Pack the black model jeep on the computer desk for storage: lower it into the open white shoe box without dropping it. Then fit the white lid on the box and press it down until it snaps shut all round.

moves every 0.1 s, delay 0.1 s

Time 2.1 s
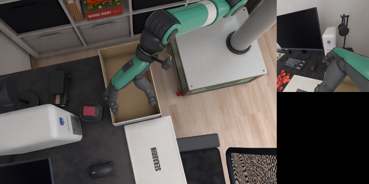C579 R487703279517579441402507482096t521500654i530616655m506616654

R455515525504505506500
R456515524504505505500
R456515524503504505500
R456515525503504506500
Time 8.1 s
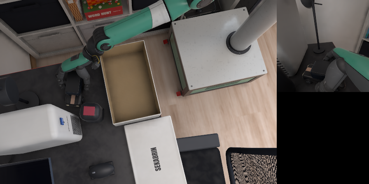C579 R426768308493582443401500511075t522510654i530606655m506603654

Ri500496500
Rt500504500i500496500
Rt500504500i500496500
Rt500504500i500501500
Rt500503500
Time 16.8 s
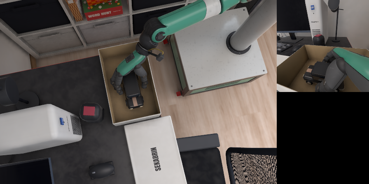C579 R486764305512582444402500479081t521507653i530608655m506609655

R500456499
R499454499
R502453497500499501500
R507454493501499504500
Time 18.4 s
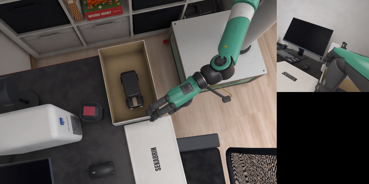C579 R517737273450576460427437474081t521507653i530608655m506609655

R528522467503498517500
R525530467501497514500
R521536470500496510500
R516539473499496507500
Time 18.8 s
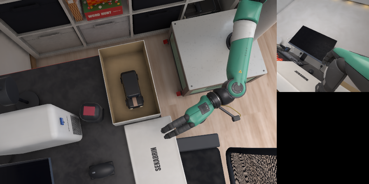C579 R527746260435565461443424470081t521507653i530608655m506609655

R512541476499496504500
R511540478499496502500
R505533481499496501500
R496524482500497500500
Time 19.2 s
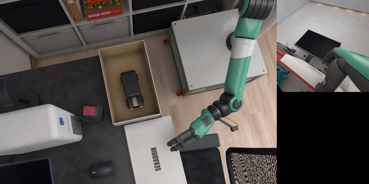C579 R533764248431557455452418469081t521507653i530608655m506609655

R490514486
R490506490
R493502495
hold
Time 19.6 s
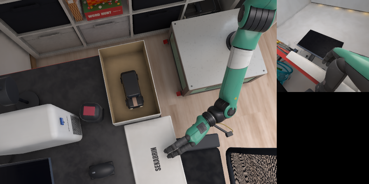C579 R530769242432557454453418468081t521507653i530608655m506609655

hold
hold
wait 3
R499501501t500503500i500497500m500497500
R499502501t500504500i500496500m500495500
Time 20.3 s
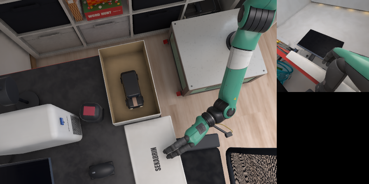C579 R529769242433558454452418467081t521507653i530608655m506609655

R500498501499503501500t500504500i500496500m500495500
R502492501499506502500t500504500i500496500m500495500
R503485501498509503500t500504500i500496500m500495500
R502479502498512504500t500504500i500495500m500495500
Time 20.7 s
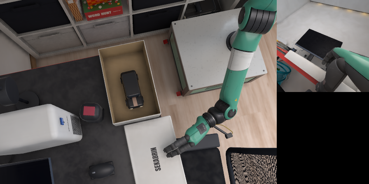C579 R529768243430556456452417470071t521512653i530604655m506603655

R500474501498514504500t500504500i500495500m500495500
R498470500498515504500t500504500i500495500m500495500
R496472499499513504500t500504500i500495500m500495500
R495476499499511503500t500504500i500495500m500495500
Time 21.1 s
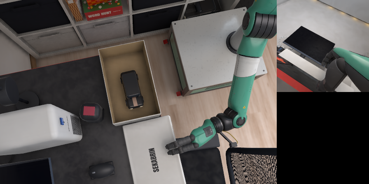C579 R529757244419551469452414483060t521516653i530597655m506597655

R496484499499508502500t500504500i500494500m499495500
R498491499500505502500t500504500i500494500m499495500
Rt500505500i500494500m500494500
R500500500t500505500i500494500m500494500
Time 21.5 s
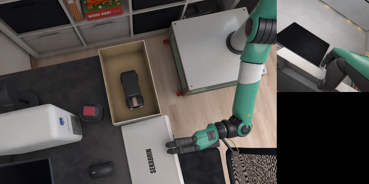C579 R527750244414547479454412489049t521520653i529590655m506590655

Rt500505500i500494500m500494500
Rt500505500i500494500m500494500
R500499500500500499500t500505500i500494500m500494500
R500499500500500498500t500506500i500494500m500494500
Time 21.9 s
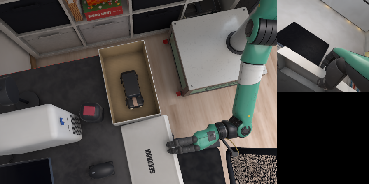C579 R527750244414547479454412489038t521525654i529583655m506583655

R500499500501500495500t500502499i500498499m500499499
R500498500502500492500t500510498i500495498m500498498
R500497500502500491500t501517496i500492497m500496498
R500497500501500492500t502522495i500488497m500494498
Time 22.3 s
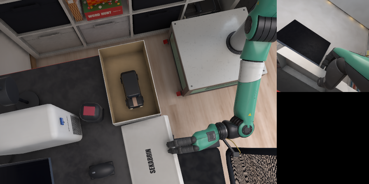C579 R527750244418554480448416488032t521527653i530579654m506580654

R501498500501500495500t502520495
Rt502520495m501494498
R500500500
hold
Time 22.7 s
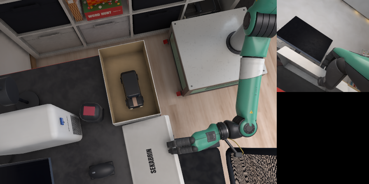C579 R528749244422560481441420487030t522529653i530579655m506579654

hold
R501492500499500503500
R501483500498500506500
R502474499498500510500
R502467499497500514500
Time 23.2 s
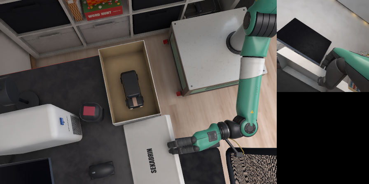C579 R528745244420556480445417488030t522530653i530579655m506580654

R502462500497500516500
R501463506497500516500
R497475521497500514500
R492489537498500511500
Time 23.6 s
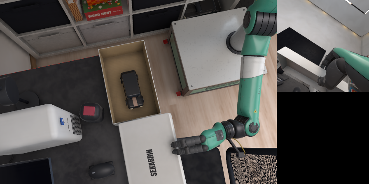C579 R528729244409536478465407491030t522530653i530579655m506580654

R489501546499500508500
R489506548499500505500
R489508548499500505500
R489508548499500505500
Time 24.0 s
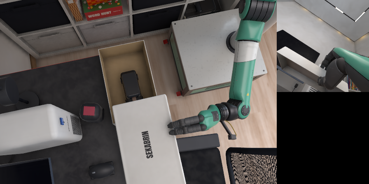C579 R524727262406526477475403493030t522530653i530579655m506580654

R489509548499500505500
R489508548499501504500
R489508547499501504500
R489508547500500505500
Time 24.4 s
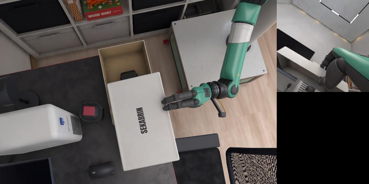C579 R519730283405520477481402494030t522530653i530579655m506580654

R489508548500500505500t501518496i500487496m500493498
R490508547499501504500
R491508544499501504500
R491507540500500504500
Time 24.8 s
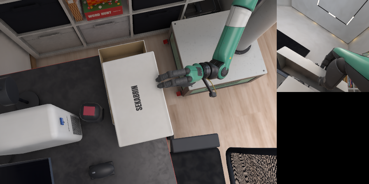C579 R515734304404514476487401494030t522530653i530579655m506580655

R492505533500500503500
R494504525499501503500
R496503518
R497502512
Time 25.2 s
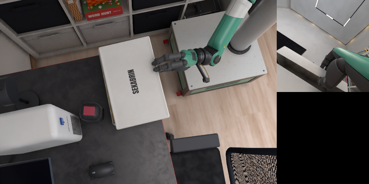C579 R512736318404510476491401494030t522530653i530579655m506580655

R499501506
hold
hold
hold
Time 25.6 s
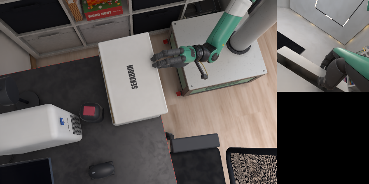C579 R511737322403509476492400495030t522530653i530579655m506580655

hold
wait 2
R499505499499500502500
R499511499
R499514499499501502500
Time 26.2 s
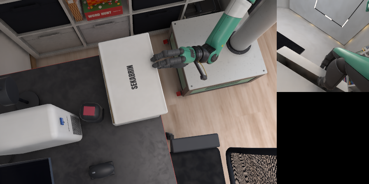C579 R511738322403507476494400496030t522530653i530579655m506580655

R499512499499501502500
R499509500t503519496i499487496
R499506502499501501500
R500504502
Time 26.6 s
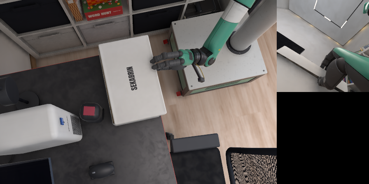C579 R510743322403505477496400497030t522529653i530579655m506580655

R499504501499500500500
R500505501498500501500
R500506500497500502500
R501507499498500502500
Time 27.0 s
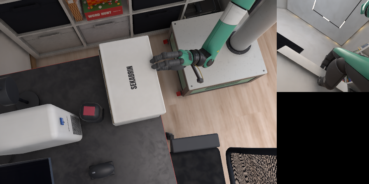C579 R510745323403502478498400500030t522529653i530579655m506579655

R500507499499500502500
hold
R500501500
hold
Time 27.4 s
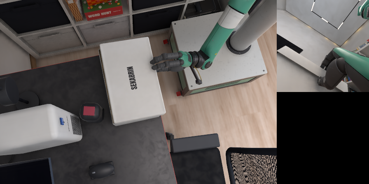C579 R510747322403500477500400501030t522529653i530579655m506579655

hold
Rt501514497i500490497m500495498
R501500499t500505499i500497499m500498499
R500501499501500496500t500499500i500501500m500501500
R498502499502500492500t500499500i500502500m500501500
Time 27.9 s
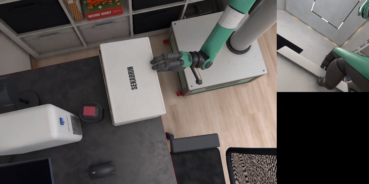C579 R511747322403500477500400501031t522528653i530579655m506580655

R497503500503500488500t501499500i500502500m500502500
R496504500504500485500t501499500i500502500m500502500
R498501500504500483500t500495500i500507500m500507500
R500498500504500482500t499491500i500513500m500513500
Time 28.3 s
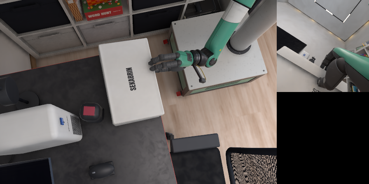C579 R509750322404518478483402497035t522526653i530582655m506582655

R500493499504500482500
R497491499504501482500t500497500
R493493498504500484500t500502500
R490496497503500487500
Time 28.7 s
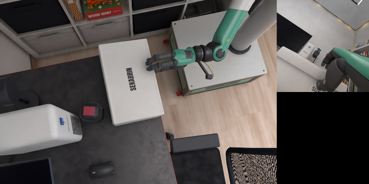C579 R509749322412545481456410491056t521518653i530594655m506595655

R489497498502500492500
R492498498
R496496499
R498494500
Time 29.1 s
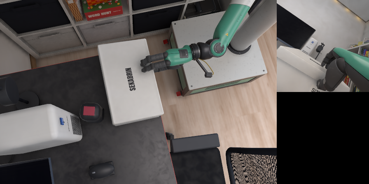C579 R505748321419556483445417488054t522520653i530595655m506595655

R499492500
R500492500
R500494500
R501498500
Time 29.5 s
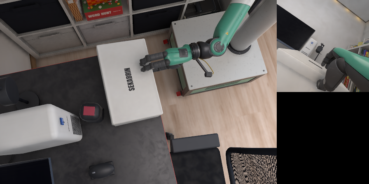C579 R504745321419556483445417488055t522520653i530595655m506595655

R504502501t499502500
R508504502
R508495502t500501500
R506481501
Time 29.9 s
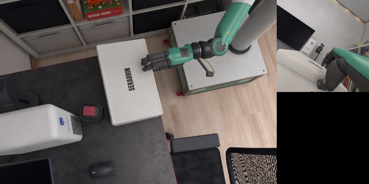C579 R506745321419556482445417488053t521521653i530595655m506595655

R501469499t500499500
R493465496500500499500
R477476489500500498500
R464489482501500497500
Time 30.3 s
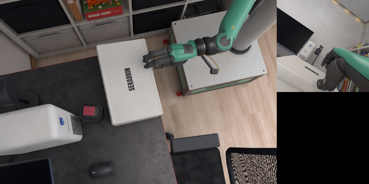C579 R506734321420557483444418488054t521521653i530595655m506595655

R459497480501500497500
R462499482500500497500
R467500485500500497500
R474500488
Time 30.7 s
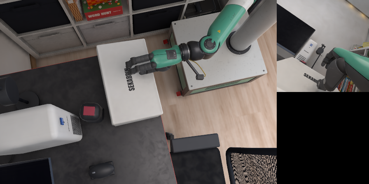C579 R490731313422561483441420487054t521521653i530595655m506595655

R482500491500500499500
R488500494500500499500
R494500497
hold
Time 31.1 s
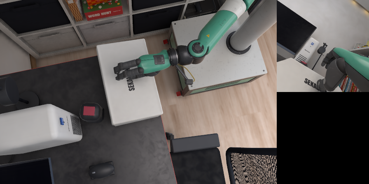C579 R481731309424562483439422487054t521521653i530595655m506595655

R500500500
hold
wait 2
R509500502
R519500505500500501500
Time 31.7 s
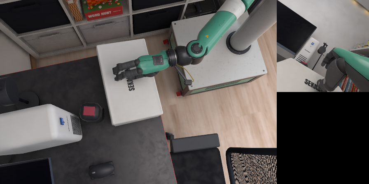C579 R481731308424563483439422487054t521521653i530595655m506595655

R529499507500499503500
R536498508499499503500
R541499509499499503500
R541501509499500504500
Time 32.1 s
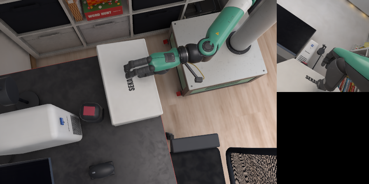C579 R491731311422561483441420487054t521521653i530595655m506595655

R535508508499500503500
R527516506500499502500
R514525503
R502529501500500501500
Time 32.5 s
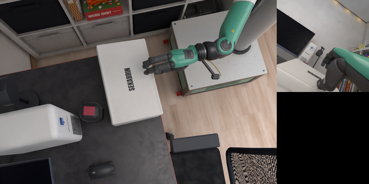C579 R508734315420556481445417487054t521521653i530595655m506595655

R497529499
R497525499
R498518499
R499512500
